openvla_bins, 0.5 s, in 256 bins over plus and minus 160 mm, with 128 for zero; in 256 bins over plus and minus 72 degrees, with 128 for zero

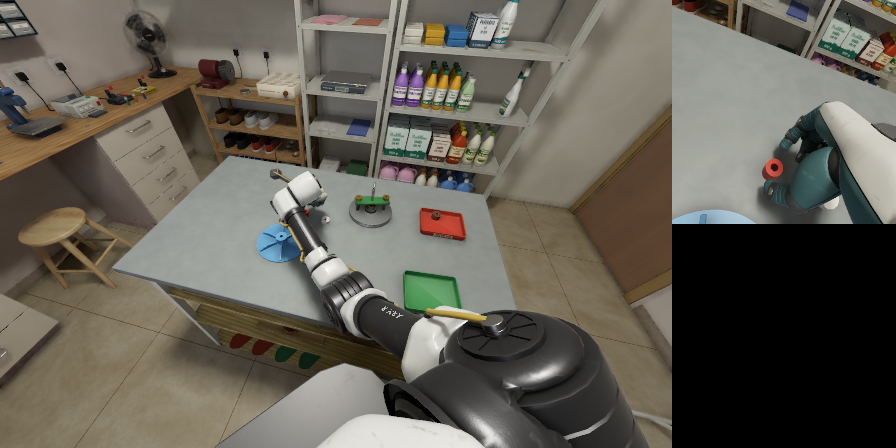R -108 -60 848, -28 57 77, 38 -67 64, 23, tips 15 20 124, 15 74 126, 6 43 74, -10 40 66, -22 39 59. Base. Head -33 45. Camera 1460, 2 -69 -73

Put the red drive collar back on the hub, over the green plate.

128 139 142 128 128 128 44 128 130 128 127 125 128 128 128 129 128 128 128 128 128 128 128 128 128 128 128
